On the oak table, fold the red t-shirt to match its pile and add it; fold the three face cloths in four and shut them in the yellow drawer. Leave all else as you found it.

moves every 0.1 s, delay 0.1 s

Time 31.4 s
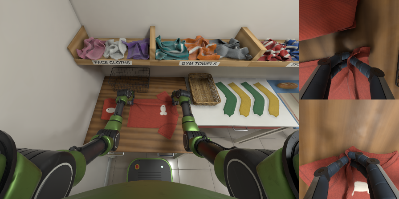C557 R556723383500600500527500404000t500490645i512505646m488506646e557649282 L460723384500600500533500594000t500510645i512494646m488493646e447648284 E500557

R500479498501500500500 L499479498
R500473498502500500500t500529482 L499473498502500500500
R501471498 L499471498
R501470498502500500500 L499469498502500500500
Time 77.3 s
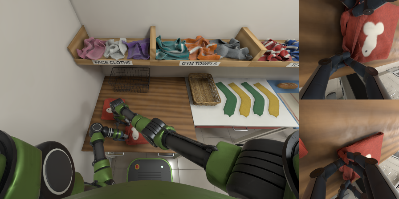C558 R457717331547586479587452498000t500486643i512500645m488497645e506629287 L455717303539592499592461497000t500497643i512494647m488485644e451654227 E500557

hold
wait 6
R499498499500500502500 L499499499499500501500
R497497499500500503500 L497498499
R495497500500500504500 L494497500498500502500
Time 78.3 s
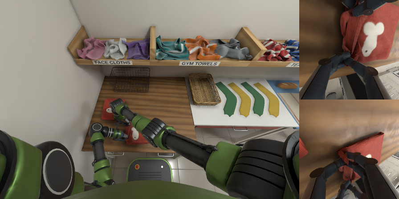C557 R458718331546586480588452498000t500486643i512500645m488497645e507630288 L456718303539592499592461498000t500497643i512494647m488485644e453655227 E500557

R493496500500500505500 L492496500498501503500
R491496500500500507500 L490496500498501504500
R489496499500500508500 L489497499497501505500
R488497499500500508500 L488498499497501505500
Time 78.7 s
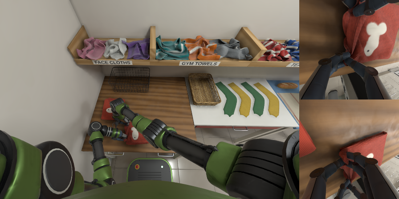C557 R455717331541589479590457498000t500486643i512500645m488497645e508632287 L453717303536593497593464499000t500497643i512494647m488485644e453655228 E500557

R488499499500500508500 L488499499497501505500
R489501500501500508500 L488501500497501505500
R489502500501500507500 L489502500497501505500
R490503499500500507500 L489504500498501504500
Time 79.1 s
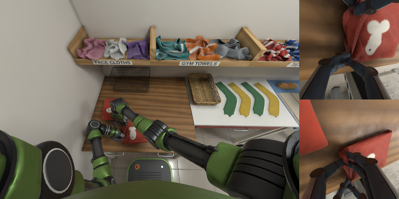C557 R450717331533592480594466498000t500486643i512500645m488497645e509633286 L448717303530595493595470499000t500497642i512494647m488485644e452655230 E500557

R491504499500500506500 L491504499498501504500
R493504499500500505500 L492504499498501503500
R495503500500500504500 L495503499
R497502499 L497502499
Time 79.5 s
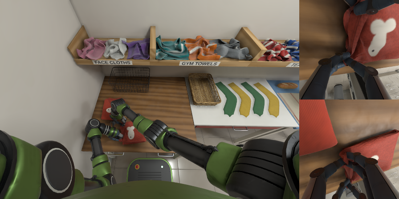C558 R446717331526594479596473497000t500486643i512500645m488497645e508632286 L443717303526596490597474498000t500497642i512494647m488485644e449655232 E500557

L499501499500500501500
hold
hold
hold
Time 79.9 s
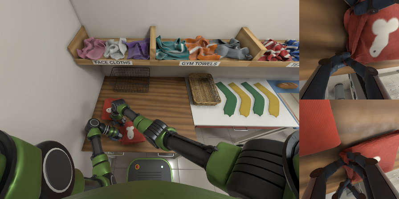C558 R445718331524595479597475498000t500486643i512500645m488497645e508631286 L442718303525596489597475498000t500497642i512494647m488485644e449655233 E500557

hold
hold
L501499499
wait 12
Rt500521490i500486491m500485490 Lt500481487i500520489m500513496
Rt500509497i500501498m500502497 Lt500499496i500506495m500505499
Rt500495502i500517501m500519501 Lt500519502i500490499m500496502
Rt500490503i500520502m500522502 Lt500524503i500484500m500493503
Rt500487504i500520502m500524502 Lt500526503i500482501m500491503
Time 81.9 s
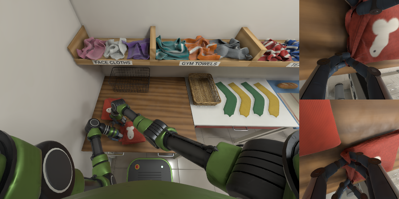C558 R445718331524595479597475498004t500486643i512508645m488505645e508631286 L442718303524596489597475498000t500505642i512492645m488486644e449655233 E500557

Rt500492502i500512501 Lt500514502i500489501m500495502
Rt500497500i500505500m500507500 Lt500505501i500496501
Ri500500499m500501500 Lt500499500
Rt500501500i500499500m500498500 Li500501500
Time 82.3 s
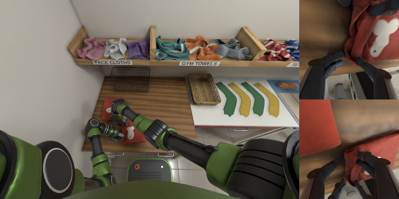C558 R445718331524595479597475498030t500476645i512522646m488523646e508631286 L442718303524596489597475498027t500523645i512478647m488479647e449655233 E500557

Lt500499500
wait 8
R502499499
hold
hold
hold
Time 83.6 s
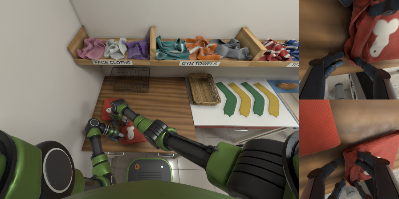C558 R445718331524595479597475498028t500477646i512522646m488522646e508631286 L442718303524596489597475498026t500522646i512479646m488479647e449655233 E500557

R502502499 L502502499
R503504499 L503504499
R502505499 L503506499
R502505499 L502505499
R501503499
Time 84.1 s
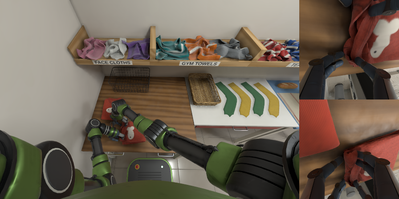C558 R446719331524595479597475498028t500477646i512522646m488522646e508631286 L443719303524596489597475498026t500522646i512479646m488479647e449655233 E500557

L501501499
hold
Rm500501500 L501500499
hold
Rt500505499i500496500m500497500 Lt500496500i500504500m500505499
Ri500495500m500496500 Lt500495500i500505500m500506499
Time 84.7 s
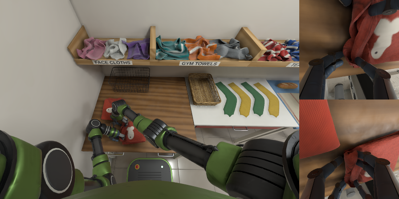C557 R446720331524595479597475498028t500477646i512522646m488522646e508631287 L443720303524596489597475498026t500522646i512479646m488479647e449655233 E500557

Rt500505500 Lt500495500m500506500
Rt500504500i500495500m500496500 Lt500495500i500505500m500505500
Rt500504500i500495500m500496500 Lt500495500i500505500m500505500
Rt500505500i500495500m500496500 Lt500495500i500505500m500505500
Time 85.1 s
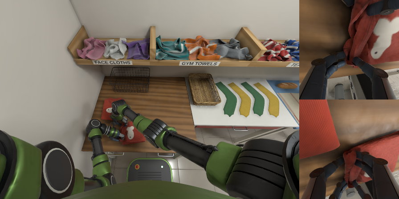C557 R446720331524595479597475498019t500482645i512518647m488518646e508631287 L443720303524596489597475498016t500517646i512484646m488485647e449655233 E500557

Rt500505500i500495500m500496500 Lt500495500i500505500m500505500
Rt500504500i500495500m500496500 Lt500494500i500505500m500505500
Rt500505500i500494500m500496500 Lt500494500i500505500m500506500
Rt500505500i500494500m500495500 Lt500494500i500505500m500506500
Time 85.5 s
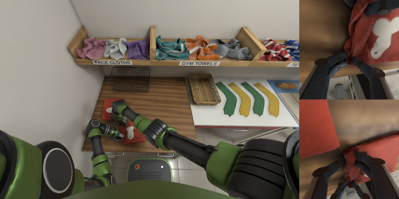C557 R446720331524595479597475498011t500487646i512514647m488514646e508631287 L443720303524596489597475498006t500512646i512489647m488489647e449655233 E500557

Rt500505500i500493499m500495500 Lt500493499i500505500m500506499
Rt500506500i500493499m500495500 Lt500493499i500506500m500507499
Rt500507500i500492499m500494500 Lt500498499i500506500m500508499
Rt500502499i500497499m500493499 Li500508499
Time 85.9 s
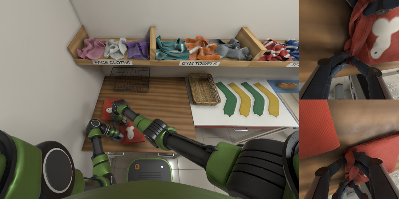C557 R446721331524595480597475499005t500490647i512511648m488512647e509632287 L444721303525596489597475498000t500509647i512492648m488492648e451656233 E500557

Rm500492498 Lt500485493i500512494m500512494
Rt500510496i500491496m500492497 Lt500472485i500519489m500520489
Rt500522489i500482492m500484492 Lt500464477i500525484m500526483
Rt500532481i500474487m500477487 Lm500526484
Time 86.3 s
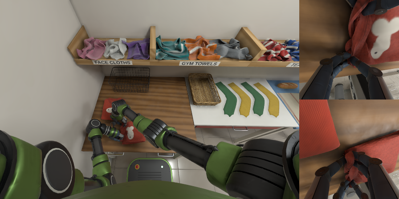C557 R446721331524595480597475499004t500490647i512511648m488510648e509632287 L444721303525596490597475498000t500509647i512495647m488494648e451656233 E500557

Rt500534478i500471485m500474485 Lt500467478
Rt500533479m500474486
Rt500532479
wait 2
R502497499 L501496499501500500500
R502492499501500501500 L502492499502500501500
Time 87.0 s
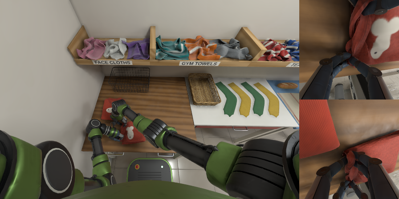C557 R446721331524595480597475499000t500493646i512511648m488509647e509632287 L444721303525596490597475498000t500508646i512496647m488494648e450656233 E500557

R504486499501500502500 L504486499503499502500
R505481499501500502500 L506481499504499502500
R507477499501500503500 L507476498505499503500
R509474498501500503500 L508474498506499503500t500468479
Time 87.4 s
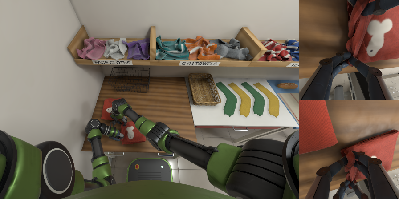C558 R447715331522596480597477497000t500493646i512510648m488509647e511634284 L444715303523597493597477498000t500507646i512496647m488494647e450654230 E500557

R510474498501500503500 L509474498505499503500
R510474499501500502500 L510474499504499502500
R511475499500500502500 L511475499502499502500
R512475499500500502500 L512475499501500502500
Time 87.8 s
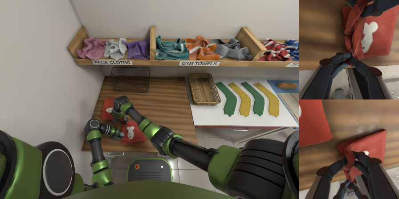C557 R450707331519597482598480498000t500493646i512510648m488509647e518640281 L448707303520598499598480498000t500507646i512496647m488494647e453654225 E500557

R514475499500500502500 L514476499500500502500
R515476499500500502500 L515476499500500502500
R515477499500500502500 L515478499500500502500
R514480499 L514480499
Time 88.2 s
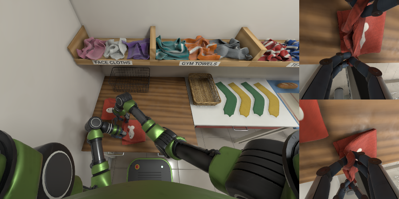C557 R454698331516597482599483497000t500493646i512510648m488509647e521643278 L451698303517599499599483498000t500507646i512496647m488494647e451653222 E500557

R512484499500500501500 L512484499500500501500
R510488499 L510488499
L506493499
hold
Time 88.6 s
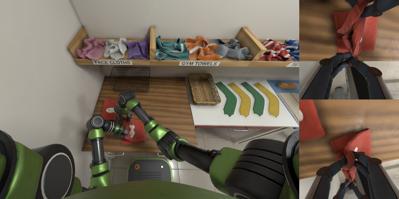C557 R459693331515597482599485498000t500493646i512510648m488509647e525645277 L456693303515599500599485499000t500507646i512496647m488494647e451654221 E500557

hold
L501499499
R501499499
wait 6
R504495499500500501500 L504496499500500501500
R507491499500500502500 L507492499
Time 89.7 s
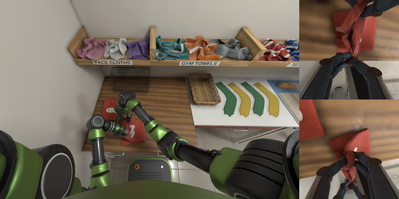C557 R459693331515597482599484498000t500493646i512510648m488509647e526645277 L456693303516599500599484499000t500507646i512496647m488494647e451654221 E500557

R513486499 L513486499500500502500
R517482499500500503500 L517482498500500503500
R521479499500500503500 L521479498500500503500
R524477499500500503500 L524477499501500503500
